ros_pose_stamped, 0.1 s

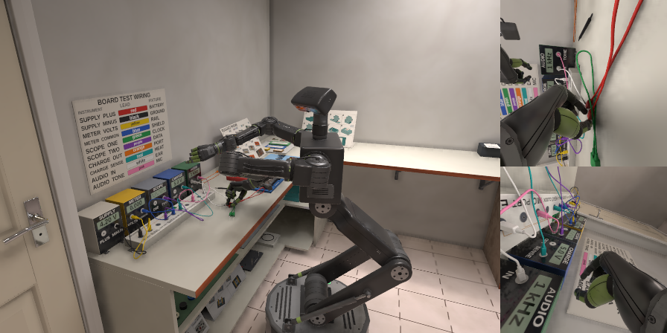R 647 -102 193, 94 -2 -34, 7 99 12, 10, tips 15 29 124, 15 65 125, 6 44 75, -10 40 66, -22 39 60. L 423 0 20, 47 52 -72, -80 60 -9, 4, tips 15 -34 124, 15 -61 126, 6 -43 75, -10 -40 67, -22 -39 60. Base. Camera 90 1328 665, 16 -93 -32, -99 -16 -2
right_pose: {position: {x: 0.6473, y: -0.1021, z: 0.1926}, orientation: {x: 0.063, y: 0.817, z: 0.030, w: 0.572}}
right_gripper: {position: 0.0102}
right_thumb: {thumb_x: 0.0147, thumb_y: 0.0290, thumb_z: 0.1241}
right_index: {index_x: 0.0150, index_y: 0.0646, index_z: 0.1250}
right_middle: {middle_x: 0.0061, middle_y: 0.0437, middle_z: 0.0746}
right_ring: {ring_x: -0.0099, ring_y: 0.0402, ring_z: 0.0662}
right_little: {little_x: -0.0216, little_y: 0.0389, little_z: 0.0597}
left_pose: {position: {x: 0.4231, y: -0.0003, z: 0.0201}, orientation: {x: -0.428, y: 0.821, z: 0.132, w: 0.353}}
left_gripper: {position: 0.0037}
left_thumb: {thumb_x: 0.0153, thumb_y: -0.0336, thumb_z: 0.1241}
left_index: {index_x: 0.0154, index_y: -0.0612, index_z: 0.1258}
left_middle: {middle_x: 0.0063, middle_y: -0.0434, middle_z: 0.0747}
left_ring: {ring_x: -0.0098, ring_y: -0.0400, ring_z: 0.0666}
left_little: {little_x: -0.0216, little_y: -0.0390, little_z: 0.0600}
base: {forward: 0.0000, left: 0.0000, turn_left: 0.000}

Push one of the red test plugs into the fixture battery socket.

right_pose: {position: {x: 0.6472, y: -0.1022, z: 0.1927}, orientation: {x: 0.063, y: 0.817, z: 0.031, w: 0.573}}
right_gripper: {position: 0.0100}
right_thumb: {thumb_x: 0.0146, thumb_y: 0.0288, thumb_z: 0.1241}
right_index: {index_x: 0.0147, index_y: 0.0648, index_z: 0.1250}
right_middle: {middle_x: 0.0065, middle_y: 0.0437, middle_z: 0.0744}
right_ring: {ring_x: -0.0100, ring_y: 0.0402, ring_z: 0.0661}
right_little: {little_x: -0.0210, little_y: 0.0390, little_z: 0.0595}
left_thumb: {thumb_x: 0.0148, thumb_y: -0.0339, thumb_z: 0.1246}
left_index: {index_x: 0.0154, index_y: -0.0606, index_z: 0.1259}
left_middle: {middle_x: 0.0062, middle_y: -0.0433, middle_z: 0.0747}
left_ring: {ring_x: -0.0098, ring_y: -0.0400, ring_z: 0.0667}
left_little: {little_x: -0.0214, little_y: -0.0391, little_z: 0.0600}
base: {forward: -0.0001, left: 0.0000, turn_left: 0.000}
